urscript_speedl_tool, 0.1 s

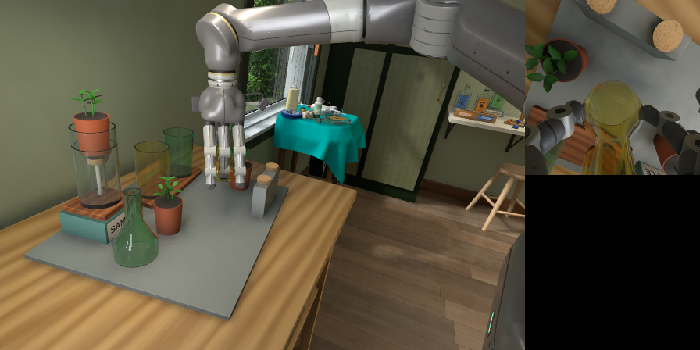R -63 303 709, 5 100 1, 18 0 -98, 71, tips 0 -48 176, 30 106 171, 0 46 178, -30 106 171. Camera 413, 4 42 91, 99 -10 0

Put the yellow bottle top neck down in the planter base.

speedl(in_tool([-0.001, -0.002, -0.227, 0.02, -0.60, -0.01]), a=5)
rq_move(161)
set_thumb([0.000, 0.000, 0.000])
set_index([0.000, 0.000, 0.000])
set_middle([0.000, 0.000, 0.000])
set_ring([0.000, 0.000, 0.000])
